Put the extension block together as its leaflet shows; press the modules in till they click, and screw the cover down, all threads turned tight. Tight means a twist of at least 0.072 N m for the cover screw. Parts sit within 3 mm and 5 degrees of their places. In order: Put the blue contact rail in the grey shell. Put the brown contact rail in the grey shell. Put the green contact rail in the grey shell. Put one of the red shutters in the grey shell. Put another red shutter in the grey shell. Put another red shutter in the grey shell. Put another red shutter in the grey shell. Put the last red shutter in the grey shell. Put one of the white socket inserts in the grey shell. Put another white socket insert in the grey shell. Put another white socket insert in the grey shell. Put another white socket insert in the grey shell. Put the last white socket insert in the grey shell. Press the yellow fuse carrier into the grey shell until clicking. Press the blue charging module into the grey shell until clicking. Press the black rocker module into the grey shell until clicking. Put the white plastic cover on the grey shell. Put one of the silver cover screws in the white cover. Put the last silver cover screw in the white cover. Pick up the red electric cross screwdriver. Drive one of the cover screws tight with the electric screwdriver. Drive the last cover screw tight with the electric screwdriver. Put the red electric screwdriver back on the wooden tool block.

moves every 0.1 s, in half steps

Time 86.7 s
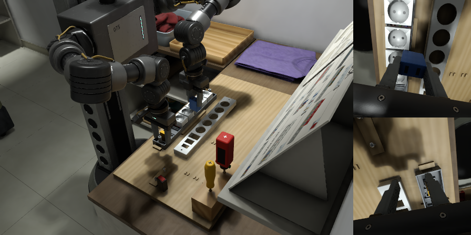C539 R471703462500600500423500564046e437609421 L500697506501600500573500432039e535606554

R500500378498514500500 L406500431500484500500e425506419
R500500378498514500500 L410500433500484500500
R500500380498514500500 L416500439498486500500
R500500384500512500500 L438500454498490500500
R500500392500512500500e460502489 L459500468498492502500
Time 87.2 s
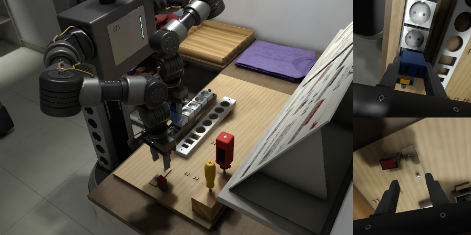C539 R471703436500600500430500571046e420611414 L482697493501600500580500440039e518607537

R501500418498508500500 L483498485
R502498446498506500500 L494498496
R503498476 L500498500500500500500
R500498492
hold
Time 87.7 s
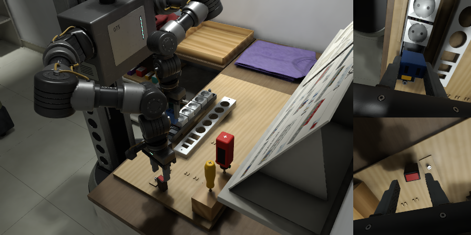C539 R472703423500600500433500574046e416611413 L480697491500600500581500442039e516608536

L500500502
hold
hold
hold
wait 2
R500510502 L500510500
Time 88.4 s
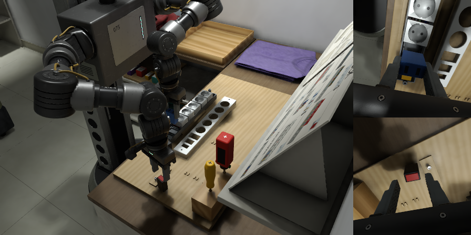C539 R472703423500600500433500574046e416611413 L480697491500600500581500442039e516608536

R500522502 L500524500
R500538500 L500544500
R500546500 L500556498
R500540500 L500556500
R500528500500502500460 L500546500
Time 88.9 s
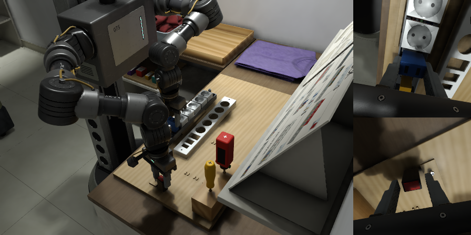C539 R472712423500600500433500574046e418616413 L480708491500600500581500442039e516615534

R500512500500502498460 L502532502
R500506502500500500460 L500524502
R500502500500500500470 L500522500
L500520500
L502516500
